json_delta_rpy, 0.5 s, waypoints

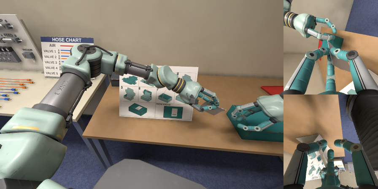R 509 -238 965, 1 47 -88, -87 44 23, 21, tips 0 -19 147, 16 9 147, -16 9 146. L 515 -131 1012, 3 -92 -38, -75 23 -62, 0, tips 0 7 145, 4 -4 145, -5 -3 146. Base. Head 20 40. Camera 106 28 1348, 71 26 -65, 35 -94 0

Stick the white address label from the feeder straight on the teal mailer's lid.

{"right": {"position": {"x": -0.3, "y": -0.3, "z": 0.0}, "thumb": {"thumb_x": 0.0, "thumb_y": 0.3, "thumb_z": 0.3}, "index": {"index_x": 0.3, "index_y": 0.2, "index_z": 0.1}, "middle": {"middle_x": -0.1, "middle_y": 0.0, "middle_z": 0.0}}, "left": {"position": {"x": -0.3, "y": -0.3, "z": 0.1}, "rotation": {"roll": 0.1, "pitch": 0.0, "yaw": 0.0}, "grip": 0.27, "thumb": {"thumb_x": 0.0, "thumb_y": -26.0, "thumb_z": -18.8}, "index": {"index_x": -30.8, "index_y": 18.8, "index_z": -30.9}, "middle": {"middle_x": 31.6, "middle_y": 18.2, "middle_z": -31.2}}, "base": {"forward": 36.3, "left": -146.5, "turn_left": 4.8}}
